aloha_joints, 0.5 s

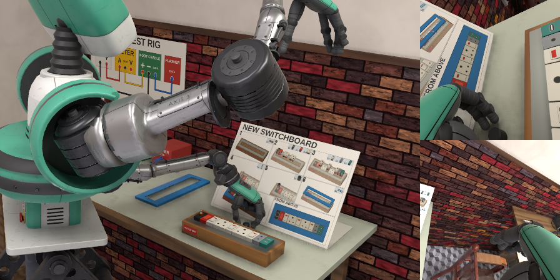R joints 122 37 -70 86 -97 105 -133, 475 -147 606, 0 0 -100, 100 0 0, 96, tips 15 -12 123, 21 106 124, 4 106 125, -13 107 122, -28 104 102. L joints 22 12 -6 79 29 -64 -26, 560 205 22, 1 1 -100, -89 46 0, 30, tips 15 -24 124, 24 -69 125, 6 -69 125, -10 -40 66, -21 -39 60. Torso joints 355. Base. Camera -129 -1068 744, 38 87 -31, 92 -38 6
[0.379, 0.209, -0.106, 1.385, 0.498, -1.117, -0.458, 0.31, 0.015, -0.024, 0.124, 0.024, -0.069, 0.125, 0.006, -0.069, 0.125, -0.010, -0.040, 0.066, -0.021, -0.039, 0.060, 2.124, 0.647, -1.218, 1.502, -1.693, 1.839, -2.319, 1.00, 0.015, -0.012, 0.123, 0.021, 0.106, 0.124, 0.004, 0.106, 0.125, -0.013, 0.107, 0.122, -0.028, 0.104, 0.102, 0.355, 0.000, 0.000, 0.000]

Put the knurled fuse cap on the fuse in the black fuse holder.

[0.377, 0.207, -0.107, 1.378, 0.498, -1.106, -0.462, 0.15, 0.015, -0.031, 0.124, 0.024, -0.060, 0.125, 0.006, -0.059, 0.125, -0.011, -0.040, 0.066, -0.022, -0.039, 0.060, 2.124, 0.646, -1.218, 1.502, -1.693, 1.838, -2.319, 1.00, 0.015, -0.012, 0.123, 0.021, 0.106, 0.124, 0.004, 0.106, 0.125, -0.013, 0.107, 0.122, -0.028, 0.104, 0.102, 0.355, 0.000, 0.000, 0.000]
